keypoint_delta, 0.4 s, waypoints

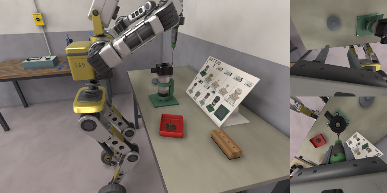R 159 158 919, 0 100 0, 40 0 92, 32. L 35 197 1193, 0 100 0, -14 0 -99, 58. Base. Camera 565, -1 49 87, 100 2 0

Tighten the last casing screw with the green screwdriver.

R500499502540501509459501489 L500500500
